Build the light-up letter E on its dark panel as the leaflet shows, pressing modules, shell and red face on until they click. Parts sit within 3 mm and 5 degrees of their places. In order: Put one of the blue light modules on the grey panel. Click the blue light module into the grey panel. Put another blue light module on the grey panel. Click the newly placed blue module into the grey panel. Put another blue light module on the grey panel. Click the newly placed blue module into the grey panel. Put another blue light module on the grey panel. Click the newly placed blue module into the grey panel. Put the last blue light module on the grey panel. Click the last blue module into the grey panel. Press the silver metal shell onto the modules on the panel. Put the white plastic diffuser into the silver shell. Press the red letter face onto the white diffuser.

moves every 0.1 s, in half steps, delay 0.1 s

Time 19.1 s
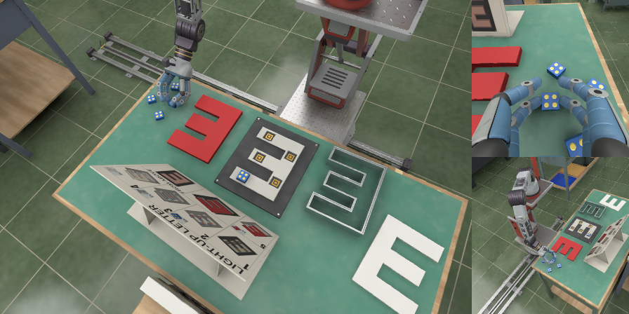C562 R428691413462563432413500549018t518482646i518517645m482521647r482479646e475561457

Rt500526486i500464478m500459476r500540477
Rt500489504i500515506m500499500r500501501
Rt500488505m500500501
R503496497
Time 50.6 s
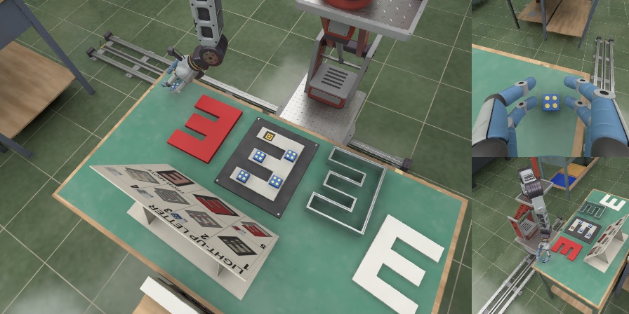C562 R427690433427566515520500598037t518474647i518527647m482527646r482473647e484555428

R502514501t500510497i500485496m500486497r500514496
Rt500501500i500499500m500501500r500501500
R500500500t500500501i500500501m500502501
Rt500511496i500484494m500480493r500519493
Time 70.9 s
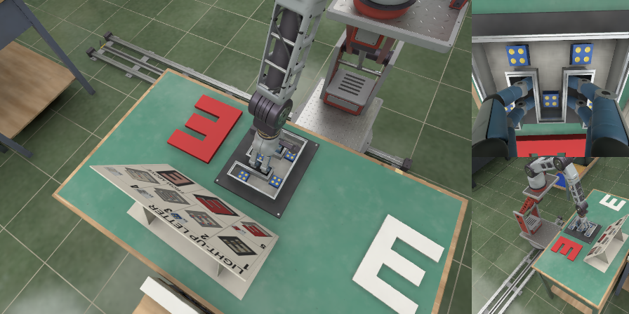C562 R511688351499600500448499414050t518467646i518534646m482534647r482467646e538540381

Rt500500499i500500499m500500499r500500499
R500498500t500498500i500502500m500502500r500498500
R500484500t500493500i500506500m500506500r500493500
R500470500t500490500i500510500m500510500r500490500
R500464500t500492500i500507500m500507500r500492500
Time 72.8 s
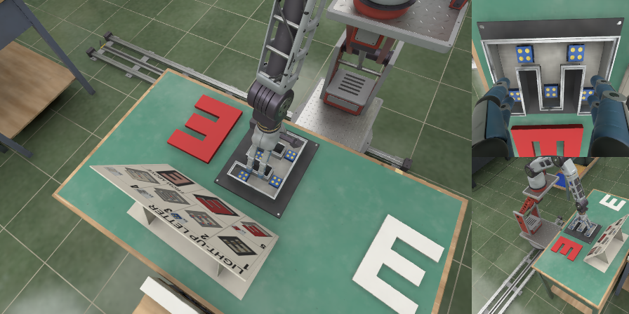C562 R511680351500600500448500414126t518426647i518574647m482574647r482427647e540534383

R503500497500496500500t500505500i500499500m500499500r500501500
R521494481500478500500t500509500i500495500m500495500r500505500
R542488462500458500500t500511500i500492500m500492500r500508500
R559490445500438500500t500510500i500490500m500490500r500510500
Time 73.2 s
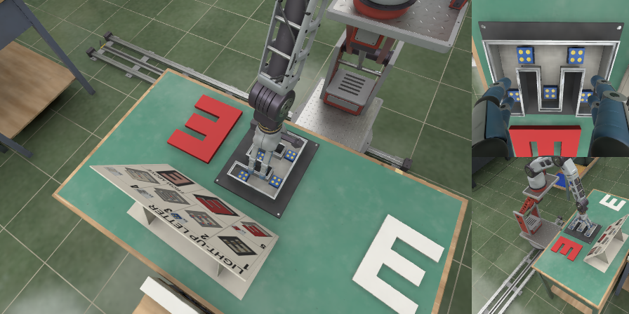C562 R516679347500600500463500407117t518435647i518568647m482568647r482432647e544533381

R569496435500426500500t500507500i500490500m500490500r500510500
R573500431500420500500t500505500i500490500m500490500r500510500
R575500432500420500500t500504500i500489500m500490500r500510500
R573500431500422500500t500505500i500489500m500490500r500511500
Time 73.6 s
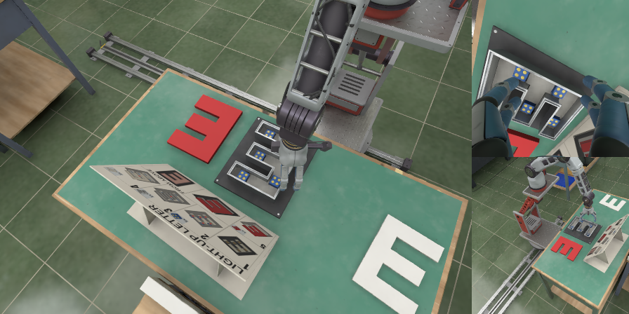C562 R529678334499600500513500401098t518443647i518557647m482557647r482443647e555534373

R575500432500422497500t500506500i500489500m500490500r500511500
R573500431500420497500t500507500i500489496m500489497r500511496
R575502432500420500500t500507499i500489491m500489492r500511491
R575502432500420500500t500508498i500495495m500492491r500505495
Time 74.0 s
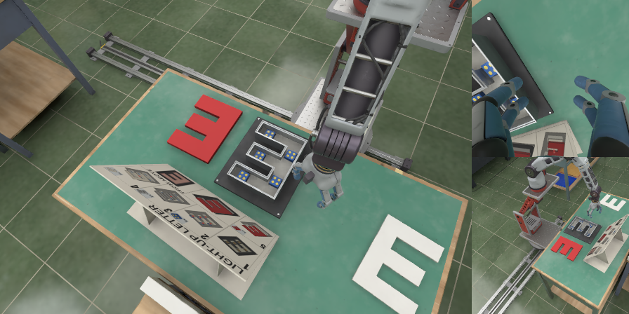C562 R546678319500600500567501426076t518451647i518542645m482543645r482458645e567537365

R573500431498420499500t500508495i500496494m500496494r500504494
R572500432498422499500t500508492i500498496m500498496r500502496
R573500431500422500500i500498496r500502496
R573500431500420500500t500504496i500499500m500499500r500501500
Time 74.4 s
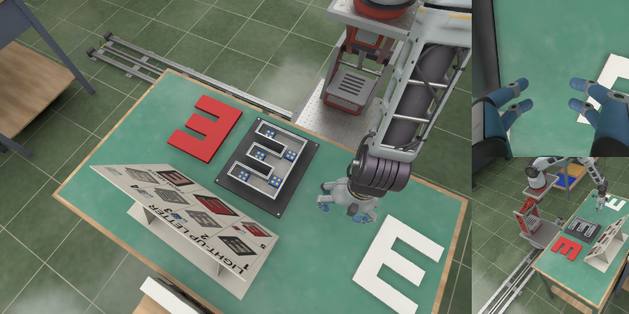C562 R562678304499600500597501477059t518462640i518536637m482536637r482464637e578542359

R575504432500420497500t500505501i500492498m500491498r500508498
R572510432500422497500t500499500i500500499m500500499r500500499
R572520432500422500500t500501499i500499499m500499499r500501499
R569534435500426500500t500499497i500504500m500504500r500496500
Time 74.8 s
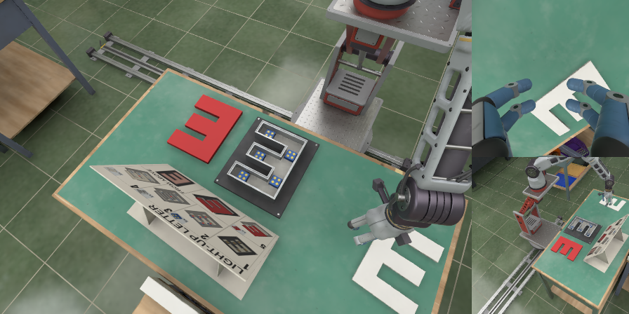C562 R578680289500600501593500536053t518464639i518533636m482533636r482467636e589552353

R564546442498432499500
R552552453498444499500
R539548465498458499500
R519530480498476499500
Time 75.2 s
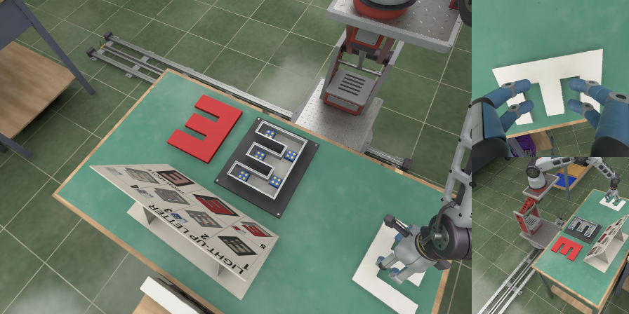C562 R591689277500600501566500575055t518464636i518535636m482535636r482465636e596567348

hold
hold
hold
hold
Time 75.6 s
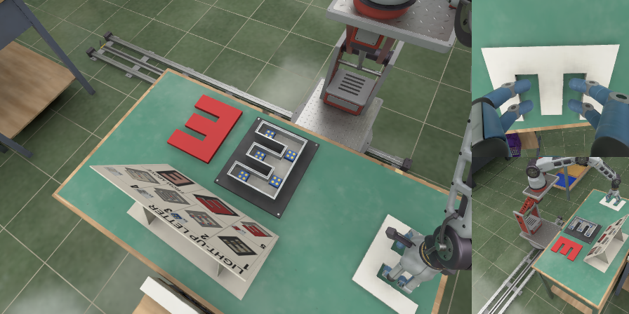C562 R592692275500600500561500579055t518464636i518536636m482535636r482464636e596569348

hold
hold
R503512500
R504524498
R503528500
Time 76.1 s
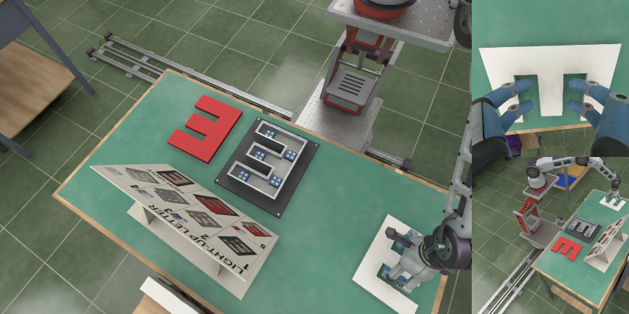C562 R593694275500600500561500579055t518464636i518536636m482535636r482464636e596571348

R500522500
R500512500
hold
hold
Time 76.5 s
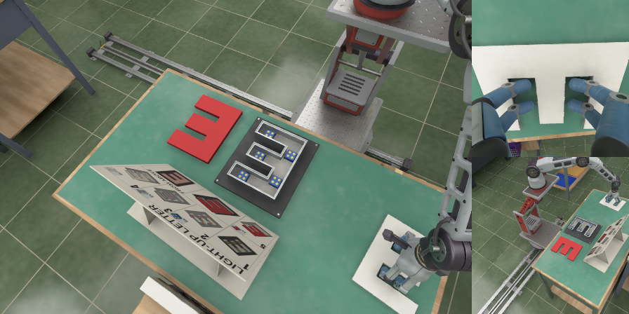C562 R593697275500600500561500579055t518464636i518536636m482535636r482464636e596574347

hold
R500504500t500504495i500497495m500497495r500503495
R500506500t500506495i500495495m500495495r500505495
R500506500i500495496r500505496
Rt500501499i500496499m500496499r500505499
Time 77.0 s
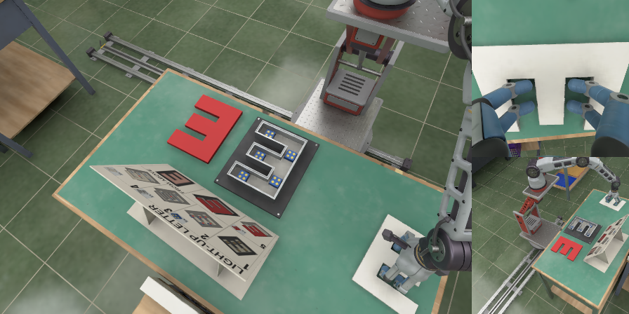C562 R593698275500600500561500579047t518469632i518532631m482532631r482468631e596574347

R500502500i500495500m500495500r500505500
Rt500501500i500495500m500495500r500505500
Rt500502500i500499500m500499500r500502500
Rt500503500i500501500r500500499
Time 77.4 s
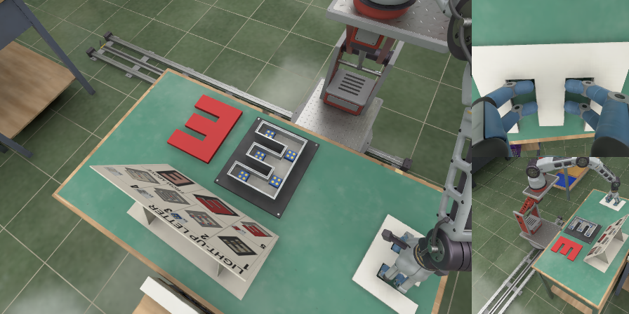C562 R593698275500600500561500579041t518472631i518529631m482528631r482472631e596575347

Rt500505500
Rt500505500
Rt500501499i500496499m500496499r500503500
Rt500502498i500492497m500492497r500506498
hold
R500496500i500494498m500494498
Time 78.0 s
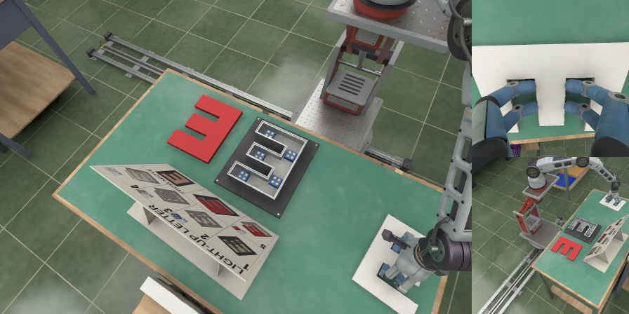C562 R593698275500600500561500579039t518473630i518527630m482527630r482473630e596574347

R500490500500502500500i500495499r500505499
R493478505500508500500t500503499
R485462511500516500500t500504498i500494498m500494498r500506498
R471440525500530500500i500493498m500493498r500507498
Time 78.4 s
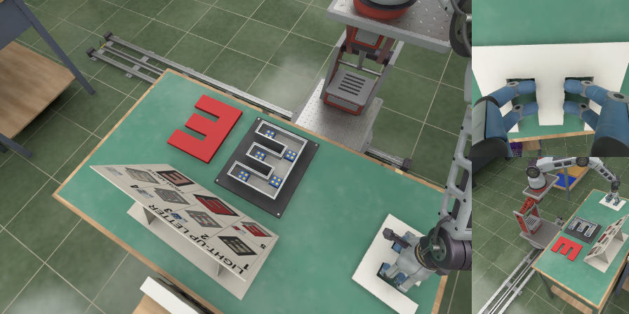C562 R591694277500600500566500575038t518473631i518527630m482527630r482473630e595569348

R457426540500546500500t500505498i500492497m500492497r500508497
R445438551502558501500m500491497r500509497
R440462557502566501500t500506497i500491496m500490496r500510496
R439480558500568500500i500490496r500511496
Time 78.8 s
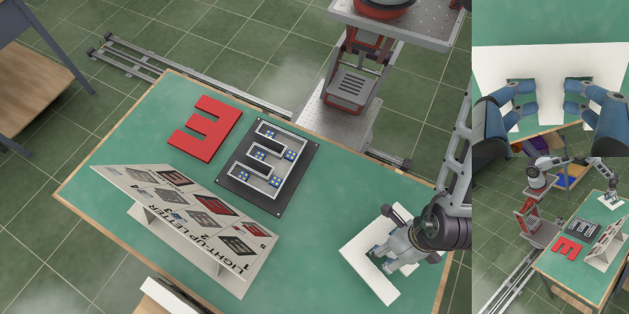C562 R580682287500600500591500542038t518473631i518527630m482527630r482473630e589552353

R437488560500568500500
R437496557502568501500
R437498557502566501500
R439498558500566500500
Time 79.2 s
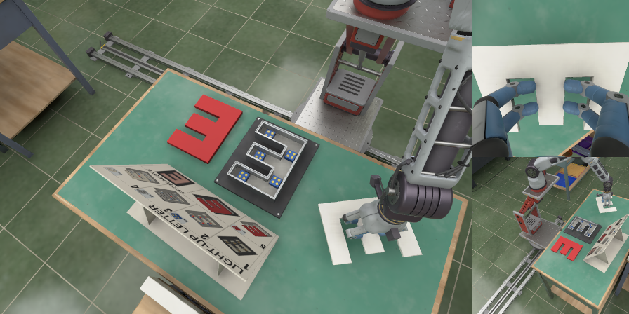C562 R568681298500600500600500497038t518473631i518527630m482527630r482473630e580544358

R439498558500568500500
R439498558503568500500
R439498558503566500500
R439498558502566501500
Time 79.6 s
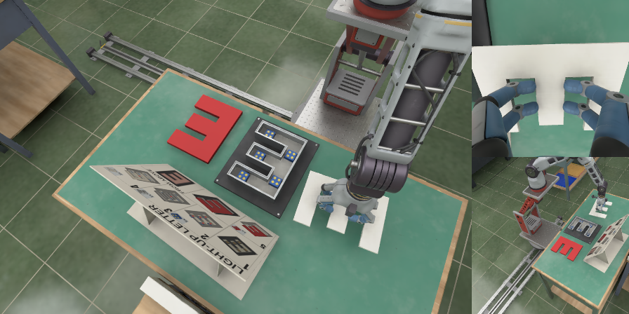C562 R553680313500600500582500443038t518473631i518527630m482527630r482473630e570540363

R437498557500568500500
R437498557500568500500
R437500560502568501500
R439498558502566501500
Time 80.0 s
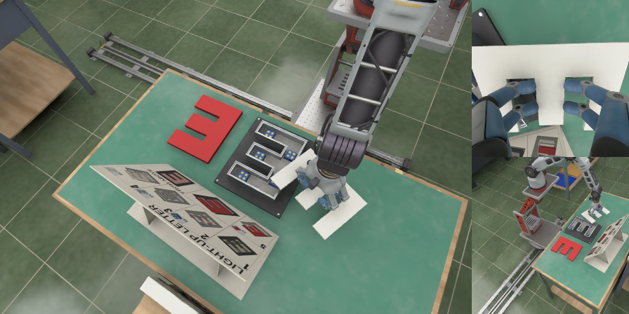C562 R541680324500600500549500413038t518473631i518527630m482527630r482473630e560537368

R437498557500566500500
R439498558500568500500
R439500558502568501500
R439500558502566501500
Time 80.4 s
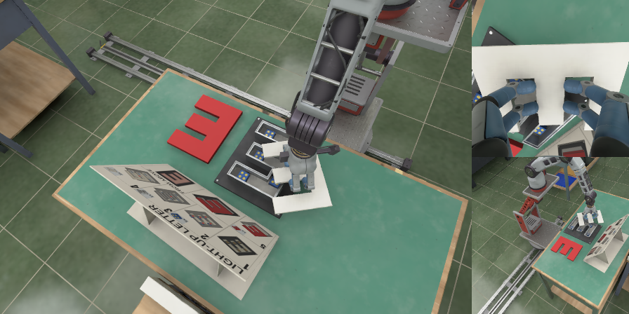C562 R526680338500600500493500400038t518473631i518527630m482527630r482473630e550535375

R440504557502566501500
R447510552500558500500
R456516541500548500500
R475510524502528501500
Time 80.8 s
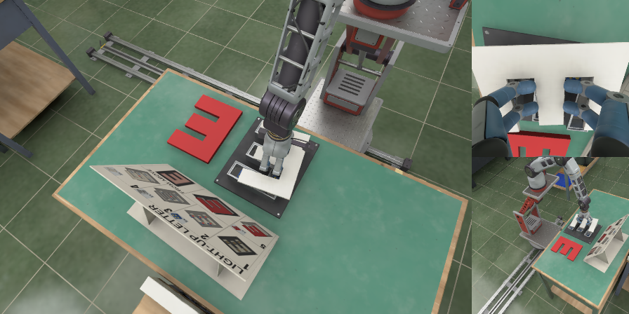C562 R514683349500600500451500413038t518473631i518527630m482527630r482473630e541536381

R492504506
hold
R500498500
hold
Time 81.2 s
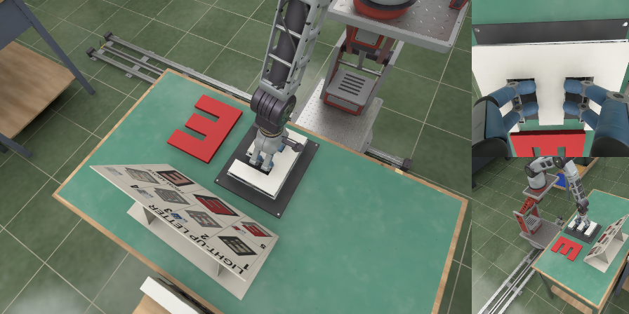C562 R513683350500600501448501415038t518473631i518527630m482527630r482473630e540536381

hold
hold
R498508499496500499500r500511494
R498516499
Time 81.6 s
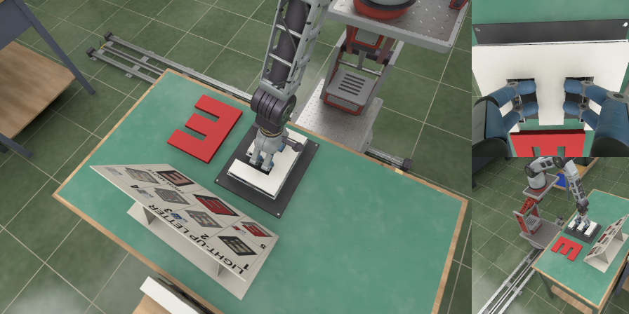C562 R513685350500600499448499415038t518473631i518527631m482527630r482473630e540536382

R500518500496500499500
R501514498
hold
hold
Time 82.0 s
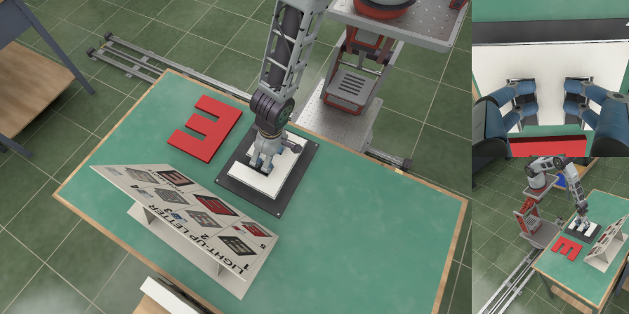C562 R513687350500600498448498415038t518473630i518527631m482527630r482473630e538539381

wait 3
R500500500t500503499i500495498m500495498r500506498
Rt500499500i500499500m500499500r500501500
Ri500501500m500501500r500499500
hold
Rt500498500i500502500m500502500r500498500
Rt500497500i500504500m500503500r500497500
Rt500494503i500507503m500507503r500493504
Rt500494506i500508507m500508507r500492508
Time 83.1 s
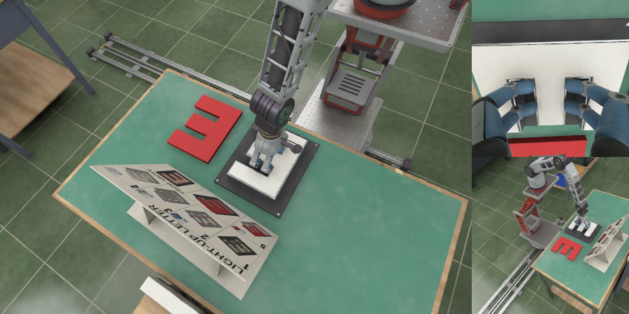C562 R513687350500600498448498415046t518469631i518531631m482530631r482470631e538539381

Ri500506506r500494506
Rr500497503
hold
hold
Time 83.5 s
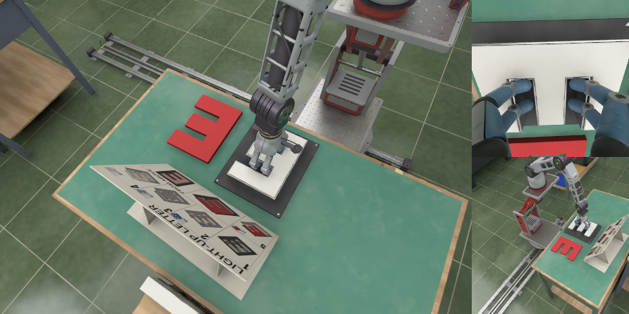C562 R513687350501600498448498415056t518465636i518537637m482537637r482463637e538539381

R500494500t500499499
R500480500503500500500t500498500
R500470500504500501500t500498501
R500466497
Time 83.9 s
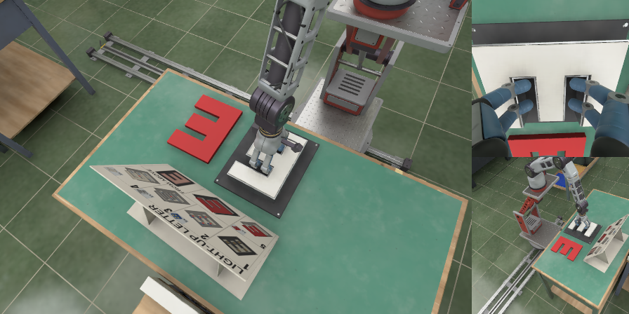C562 R513683350500600499448499415057t518464636i518537637m482537637r482463637e540536382

R501474498502500501500
R500488500
hold
hold
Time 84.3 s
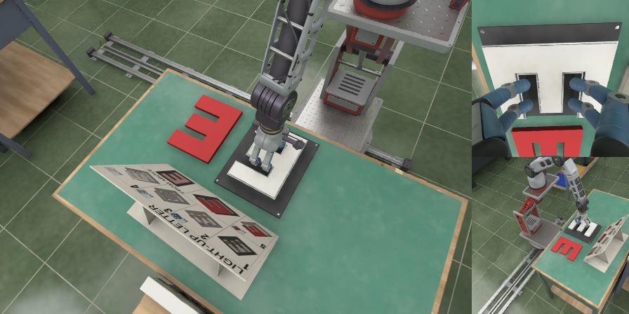C562 R513680350500600500448500415058t518463637i518537637m482537637r482463637e541533383

hold
Rt500499502i500502501m500502501r500498502
Rt500490507i500510506m500510506r500490507
Rt500480510i500523510m500523510r500477510
Rt500472508i500529508m500529508r500471508
Rt500477503i500525503m500525503r500475502
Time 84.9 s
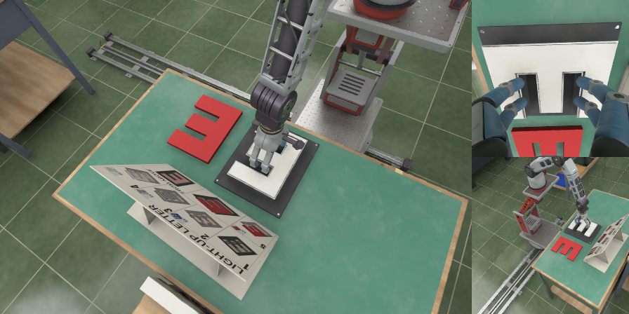C562 R513680350500600500448500415103t518441647i518560647m482560647r482440647e541533383

Rt500485499
hold
hold
Rt500499500
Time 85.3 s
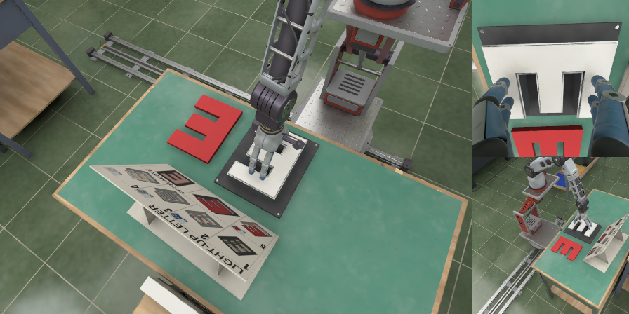C562 R513680350500600500448500415126t518426646i518574647m482574647r482427647e541533383

hold
R488496508t500507500i500497500m500497500r500504500
R466490522t500510500i500493500m500493500r500507500
R445488538t500511500i500491500m500491500r500510500
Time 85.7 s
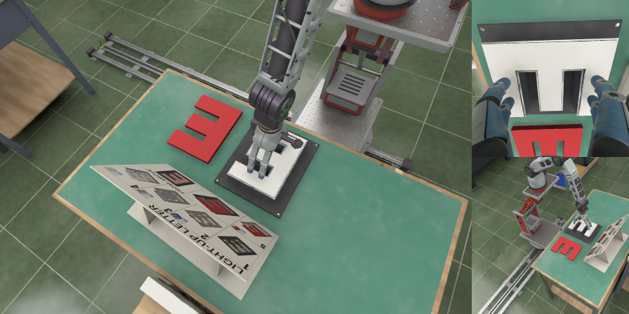C562 R510679352500600500448500415121t518433647i518570647m482570647r482431647e539533385

R431494549t500509500i500490500m500490500r500510500
R421498554t500506500i500490499m500490499r500510500
R420500556500498500500t500505499i500490499m500490499r500510499
R420500556t500504500i500490500m500490500r500511500
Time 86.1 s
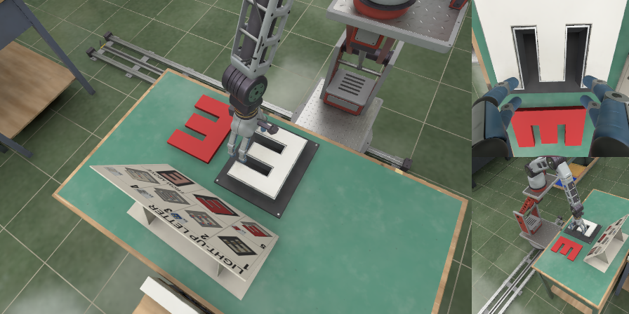C562 R493678364500600500448500414098t518443647i518557647m482556647r482444647e530534394

R420500556t500505500i500490500m500490500r500510500
R418502554t500507500i500495500m500495500r500505500
R420506556t500508500i500495500m500496500r500504500
R421514554t500501500i500492500m500493500r500508500
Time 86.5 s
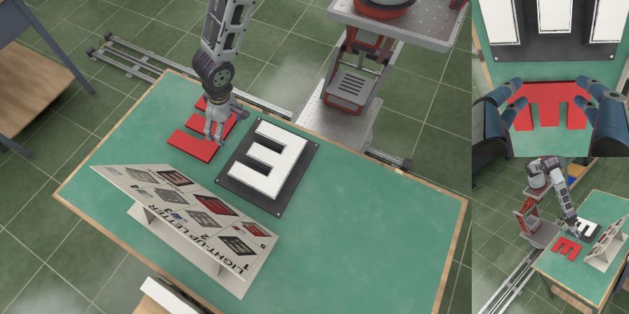C562 R476678376500600500449500414081t518451647i518548647m482548647r482452646e520537403

R424526554502498501500t500514499i500471496m500471496r500529496
R433538546t500499500i500501500m500499500r500499500
R447542536t500500499i500508500m500508500
R468534523t500497500m500514501r500486501
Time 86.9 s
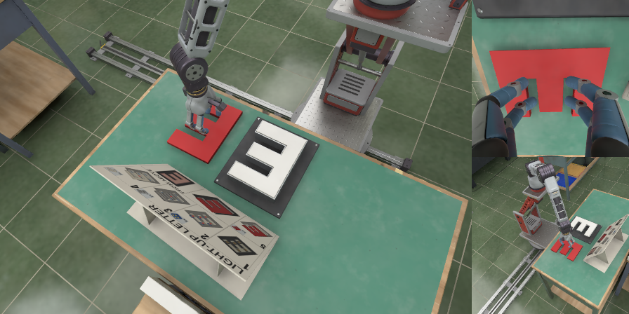C562 R460687387500600500449500414073t518454646i518542647m482542647r482457647e511547410

R487516510t500500501i500506500r500494500
Rt500500501
hold
hold
hold
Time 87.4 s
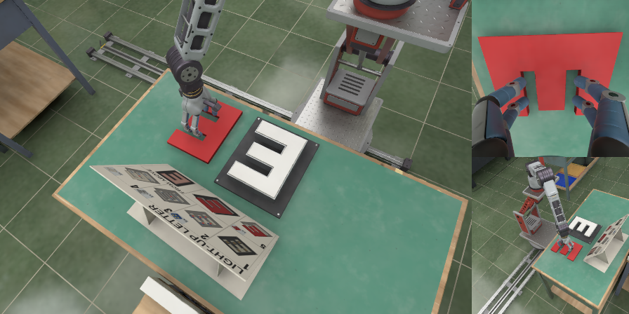C562 R459688387500600500449500414076t518454647i518546647m482545647r482454647e510549410

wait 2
R497514500t500503499i500497500m500497500r500504500
R497530500t500506499i500493500m500493500r500507500
R499534502t500509500i500490500m500490500r500510500
R500528500t500510500i500489500m500489500r500511500
